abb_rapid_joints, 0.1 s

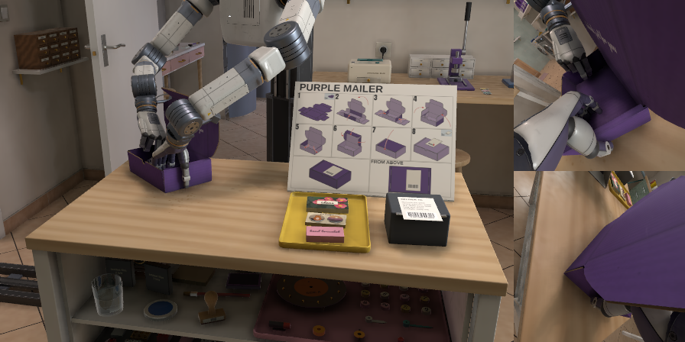R joints 41 18 -67 83 48 -54 -35, 524 15 26, 26 -14 -95, 10 99 -12, 8, tips 17 39 124, 23 62 124, 6 61 123, -10 43 52, -22 42 51. L joints 64 32 -97 53 125 -60 -90, 555 198 18, -7 4 -100, 9 100 3, 60, tips 15 -10 125, 20 -80 125, 3 -91 123, -12 -82 122, -27 -83 109. Torso joints 798. Base. Camera 1350 1331 541, -65 -68 -34, -72 70 -1
T_ROB_R: MoveAbsJ [41.3,18.5,-67.1,82.7,47.9,-53.8,-35.5], vmax, fine, tool0;
T_ROB_R: g_MoveTo 8.1;
T_ROB_R: Set_thumb [16.7,38.5,124.3];
T_ROB_R: Set_index [22.9,61.7,124.1];
T_ROB_R: Set_middle [5.6,61.4,122.7];
T_ROB_R: Set_ring [-10.4,42.7,52.4];
T_ROB_R: Set_little [-22.1,41.7,50.7];
T_ROB_L: MoveAbsJ [64.3,32.3,-96.6,53.5,124.7,-59.7,-90.4], vmax, fine, tool0;
T_ROB_L: g_MoveTo 60.3;
T_ROB_L: Set_thumb [14.6,-10.4,124.7];
T_ROB_L: Set_index [20.2,-80.1,125.1];
T_ROB_L: Set_middle [3.2,-91.4,122.9];
T_ROB_L: Set_ring [-12.4,-81.7,121.6];
T_ROB_L: Set_little [-27.5,-83.2,108.8];
Set_torso [798.1];
Set_base [0.0,0.0,0.0];

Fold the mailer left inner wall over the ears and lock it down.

T_ROB_R: MoveAbsJ [40.7,17.3,-67.7,78.4,49.5,-52.2,-37.7], vmax, fine, tool0;
T_ROB_R: g_MoveTo 0.0;
T_ROB_R: Set_thumb [17.5,53.7,119.0];
T_ROB_R: Set_index [22.2,61.5,123.9];
T_ROB_R: Set_middle [5.7,61.2,122.7];
T_ROB_R: Set_ring [-10.4,43.2,55.7];
T_ROB_R: Set_little [-21.1,41.0,51.7];
T_ROB_L: MoveAbsJ [63.5,29.7,-98.2,49.3,123.4,-60.7,-90.4], vmax, fine, tool0;
T_ROB_L: g_MoveTo 58.1;
T_ROB_L: Set_thumb [14.6,-13.4,124.7];
T_ROB_L: Set_index [20.8,-83.1,125.8];
T_ROB_L: Set_middle [4.1,-88.8,125.5];
T_ROB_L: Set_ring [-12.5,-81.5,121.6];
T_ROB_L: Set_little [-28.0,-83.3,108.7];
Set_torso [795.6];
